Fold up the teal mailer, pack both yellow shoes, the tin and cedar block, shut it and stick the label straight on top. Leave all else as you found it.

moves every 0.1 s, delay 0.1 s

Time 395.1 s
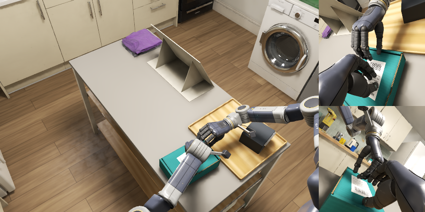C550 R549749403439569461439428467043t512506626i521563625m504563625r487564622l472566609e645687401 L539748386499599490489490401012t515466624i521440625m504439626r487440622l472438609e486704305

R501494498t501512500
Rt503522499
Rt503522499
hold
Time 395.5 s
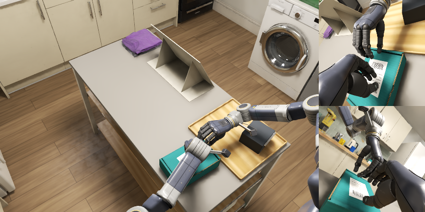C550 R550747403439569461439428467025t514523625i521563625m504563625r487564622l472566609e645686401 L538747386499599490489490401011t515466624i521440626m504440626r487440622l472438609e486703305

Rt501507499
L500500498
R500500498
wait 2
R508483496t500495500i500505500m500505500r500505500l500505500 L496483491t500504500i500496500m500497500r500496500l500496500
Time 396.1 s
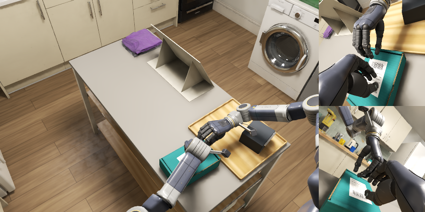C550 R549747403439569461440428467018t515530624i521563625m504563625r487564622l472566609e645686401 L538747386499599490489490401011t515466624i521440626m504440626r487440622l472438609e486703305

R516467494t500487500i500513500m500513500r501509500l500512500 L492467483t500512500i500488500m500488500r500491500l500488500
R522461493t500480500i500520500m500519500r501516500l500517500e524469496 L490461478t500520500i500483500m500482500r501486500l498482500e486485490
R524464491m500516500l501514500e523470493 L490465475t500521500i500481500m500479500r500481500l500483500e486485488
R529471490r500511500e526475489 L487471471i500486500l501489500e486490482
